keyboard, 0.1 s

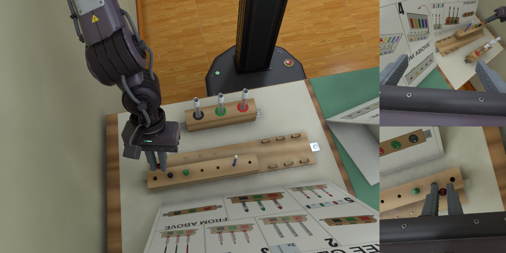R -135 585 167, -3 92 -39, -100 0 8, 12. L 433 427 381, -61 51 -61, -79 -33 52, 110. Base. Camera 1426, -10 91 41, 99 11 0

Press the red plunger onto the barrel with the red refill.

R> d16 r9 w12 q1 x12
